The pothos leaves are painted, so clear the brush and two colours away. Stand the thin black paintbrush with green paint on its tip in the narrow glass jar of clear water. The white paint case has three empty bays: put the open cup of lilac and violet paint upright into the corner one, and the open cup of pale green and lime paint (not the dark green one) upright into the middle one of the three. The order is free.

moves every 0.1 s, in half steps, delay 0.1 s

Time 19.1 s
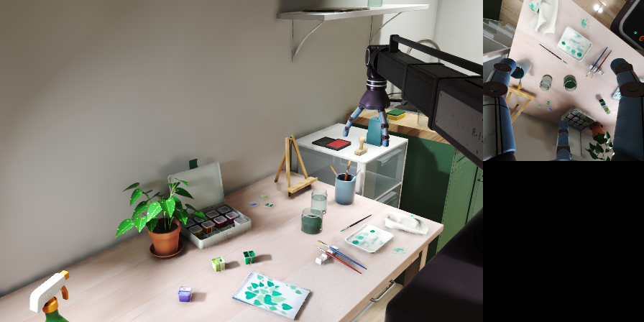C522 R602610573500600500428500430142t500418647i571541647m429541647e601549548

hold
R487500491500498502500t500506500i495497500m505497500
R465500480502498504500t500512500i490494500m510494500
R435500463505496505500t500511500i490494500m510494500
R407498448507494509500t500509499i491495499m509495499
R390498436507490511500t500506500i491495500m509495500
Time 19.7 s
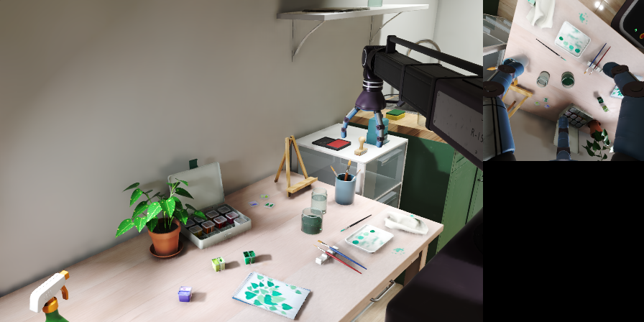C522 R592610567497600502430499428118t500432647i558533647m442533647e595549542

R379498430508490513500t500505500i490495500m510495500
R377498428506490513500t500506500i490494500m510494500
R375496428506490513500t500507500i490494500m510494500
R375496428506490513500t500508500i490494500m510494500
R375496428506490513500t500508500i490494500m510494500
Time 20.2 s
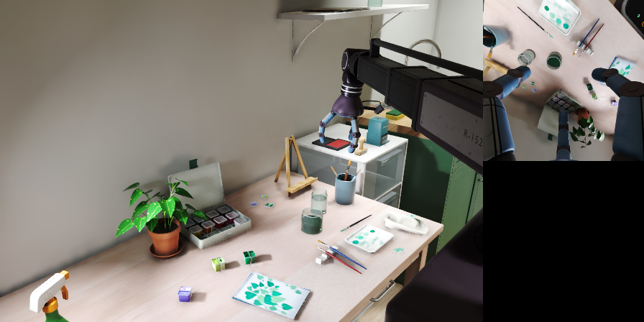C522 R567610553488599506436497424088t500443647i543525647m457525647e579549526

R375494428506492513500t500508500i491495500m509495500
R375494428504492516500t500508500i496497500m504497500
R375494430504492516500t500509500i497498500m503498500
R375494428502490516500t500510500
R375492428502490516500t500509499i486492497m514492497
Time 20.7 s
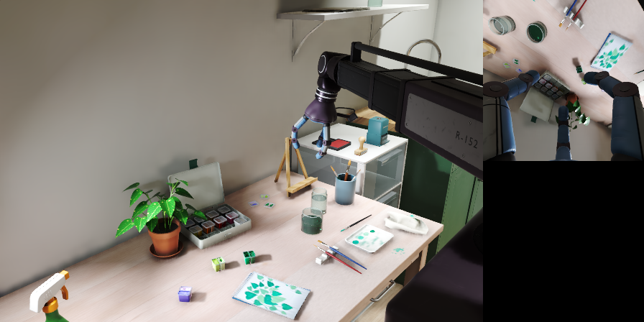C522 R545609540479597508440494420070t500455647i536521647m464521647e563549511

R375492428502492516500t500501500i499500500m501500500
R377492430502492516500t500506499i495497499m505497499
R377490430502492516500t500500501i506504501m494504501
R375490430502492516500
R375490428500492516500t500498500
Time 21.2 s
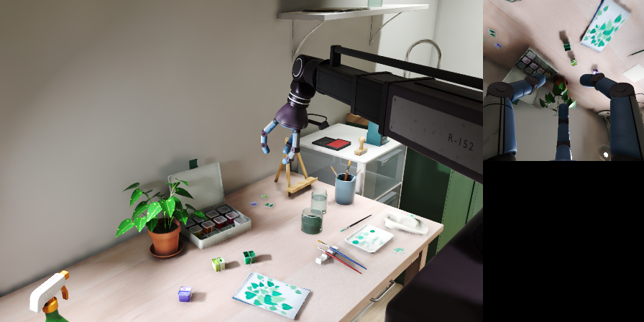C522 R520607526468595508446489417063t500460647i534520646m466520646e547549498

R375490428500490514500i502501500m498501500
R375488430500492514500
R375488430498492516500
R375488430498492516500
R377486430498492516500
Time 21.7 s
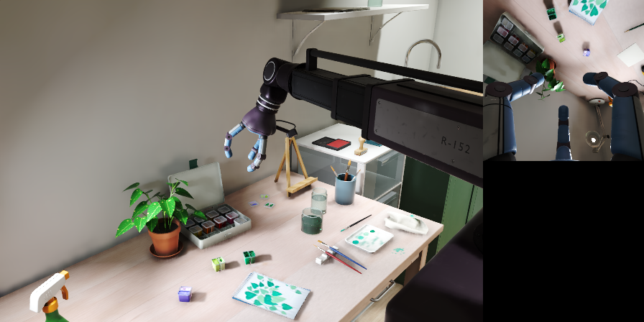C522 R495605512459591505452483414066t500459646i535521647m465521647e531549487

R377486428498492514500
R377486430496492515500
R375484430496492515500
R377484432496492515500
R381486433496492515500
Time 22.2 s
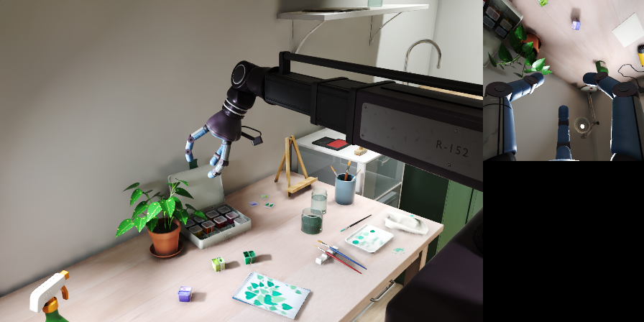C522 R467602497449586501459477412066t500459646i536521647m464521647e515549477

R396486440495492513500
R416488451495494511500
R442492467497496508500
R468494482
hold
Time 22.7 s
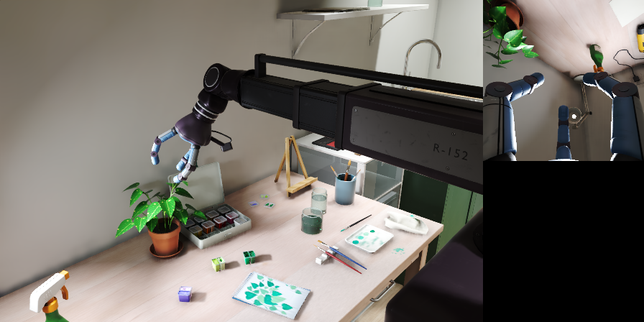C522 R454600489445583497463473411066t500459646i536521647m464521647e504549471

hold
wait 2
R500502500
R500508500e500508500
R500518500e500518500
R500528500e500528500
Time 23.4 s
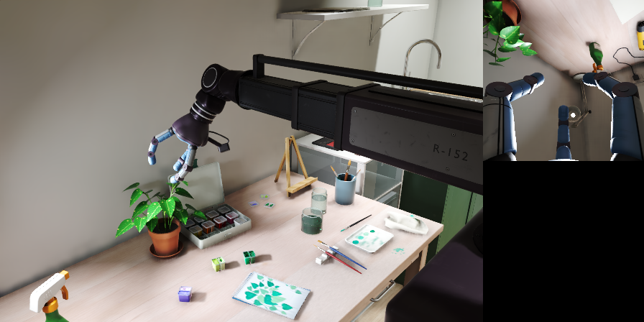C522 R453600489444583497464472411066t500459646i536521647m464521647e503550471

R500538500e500538500
R500548500e500546500
R500556500e498554500
R500566500e496558500
R500574500e492560501
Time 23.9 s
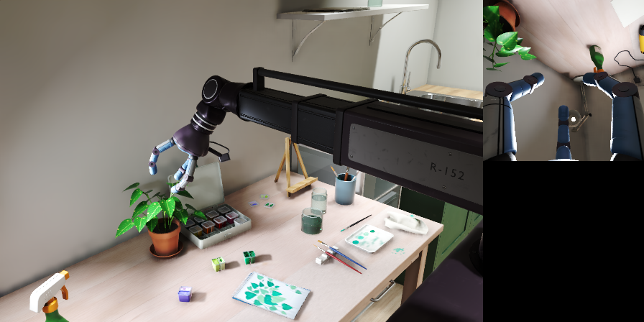C522 R453610489444583497464472411066t500459646i536521647m464521647e503559471

R500574500e492562501
R500574500e494562501
R500570500e498562500
R500568500e500562502
R500570500e498562502
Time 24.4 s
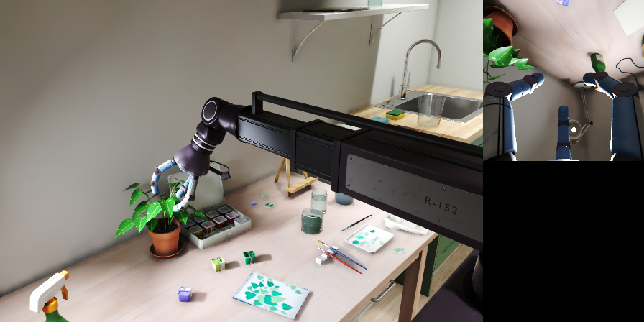C522 R453622489446584497463473411066t500459646i536521647m464521647e503571471

R500570502e498562502
R500572502e498562502
R500572500e498562500
R500572500e498562500
R500568500e500562500
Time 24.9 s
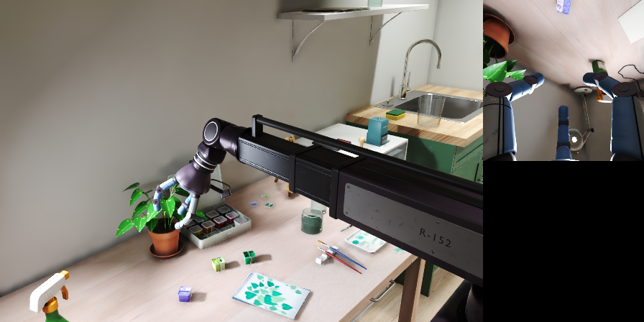C522 R453634489446584497463473411066t500459646i536521647m464521647e502584471

R500568500e500562500
R500568500e500562500
R500568500e500562500
R500570500e500562500
R500568500e500562500
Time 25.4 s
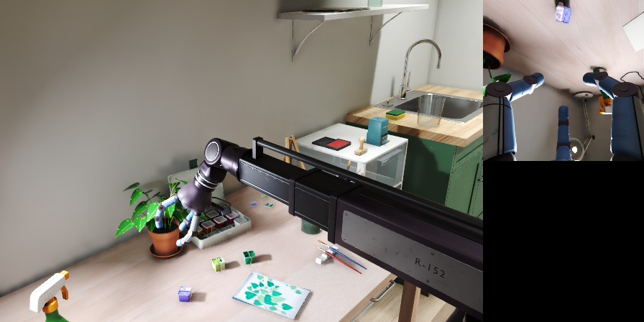C522 R453648489446584497463473411066t500459646i536521647m464521647e503596471

R500570500e498562500
R500570500e500562500
R500570500e498562500
R500570500e500562500
R500570500e498562500
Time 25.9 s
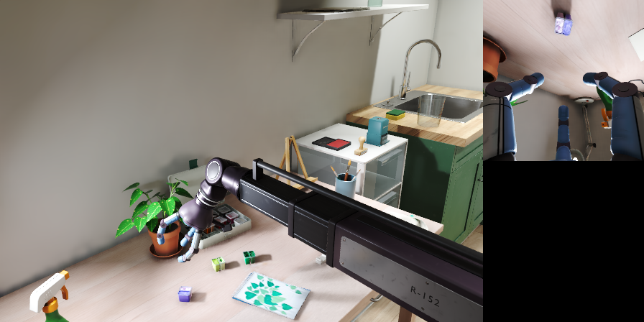C522 R453659489446584497463473411066t500459646i536521647m464521647e503609471

R500568500e500562500
R500570500e500562500
R500570500e500562500
R500568500e500562500
R500562500e504562502
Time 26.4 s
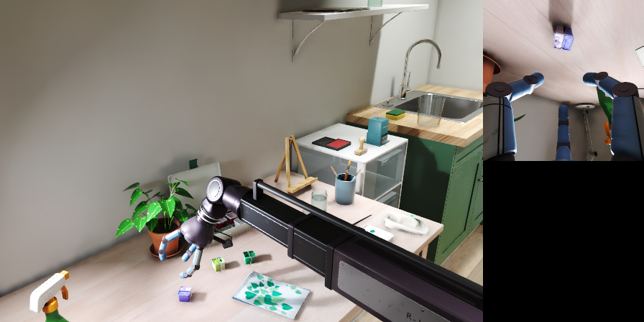C522 R453672489446584497463473411066t500459646i536521647m464521647e503621471

R500552500e506558501
R502542500e506546501
R500528500e504530502
R500516500e502516500
hold
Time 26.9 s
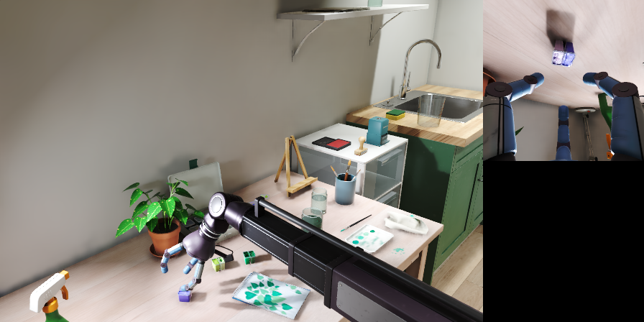C522 R453681489444583497464472411066t500459646i536521647m464521647e503630471

hold
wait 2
R500508500e500508500
R500524500e500524500
R500542500e500540500
R500556500e498552500
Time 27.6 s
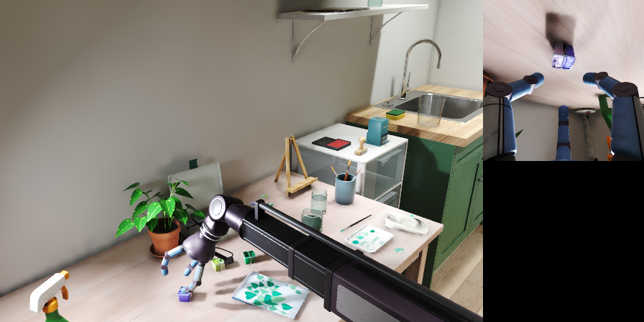C522 R453683489444583497464472411066t500459646i536521647m464521647e503633471

R500556500e500556500
R500544500e500546500
hold
hold
hold
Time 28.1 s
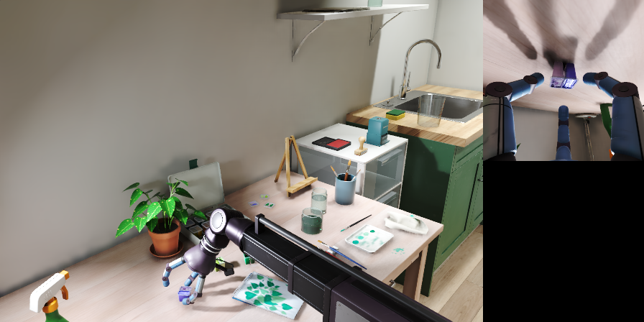C522 R453692489444583497464472411066t500459646i536521647m464521647e503641471

hold
Rt500504500i496498500m504498500
R502500502t500510500i491495500m509495500
R504500502t500512500i490494500m510494500
Rt500511500i490494500m510494500
Rt500502499i497498499m503498499
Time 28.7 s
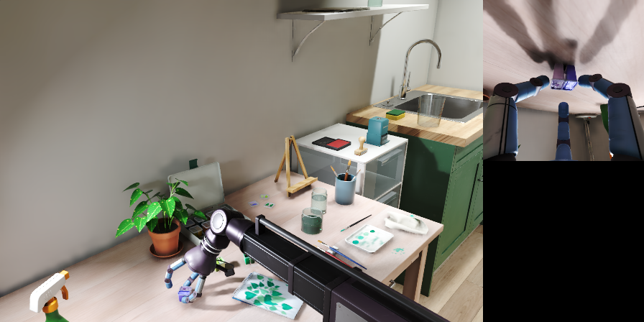C522 R454692489444583497464472411044t500471646i526515647m474515647e504641471

Rt500505499i493496498m507496498
Rt500508497i489493496m510494496
hold
Rt500509497i491492496m507496497
Ri492491497
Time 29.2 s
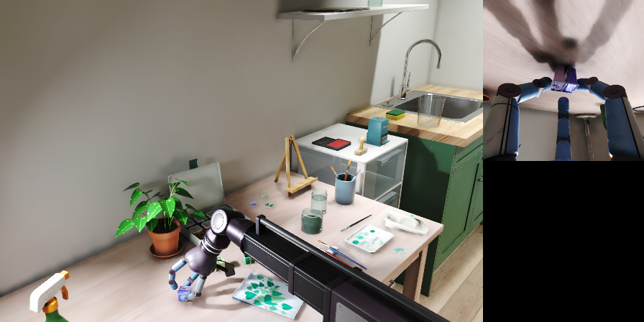C522 R454692489444583497464472411031t500473646i521516646m485509643e504641471

Ri493490497m502499500
hold
hold
R500490502e500490502
R500474502i493489496e500474502
R500458500e500458502
